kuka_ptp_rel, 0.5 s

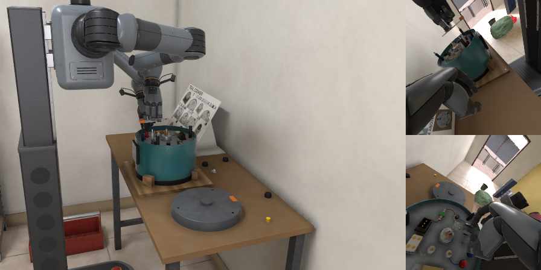R joints 86 8 -93 103 101 -103 -144, 316 69 245, 0 0 -100, -23 -97 0, 5, tips 17 31 107, 25 59 109, 6 45 64, -14 43 56. L joints -1 91 -40 117 116 -36 -81, 331 330 133, 0 0 -100, -17 99 0, 22, tips 17 -28 123, 25 -66 124, 6 -66 124, -13 -41 67. Torso joints 767. Base. Camera -54 -1300 682, 36 87 -33, 93 -37 5

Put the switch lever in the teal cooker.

R: PTP_REL {A1 -1.97, A2 -1.89, A3 -2.71, A4 -1.58, A5 -2.54, A6 1.79, A7 -0.28}
R: GRIP(0.0)
L: PTP_REL {A1 -0.16, A2 0.21, A3 0.04, A4 0.22, A5 0.07, A6 0.21, A7 -0.05}
L: GRIP(22.4)
SET_base({forward -0.2, left 0.0, turn_left 0.05})
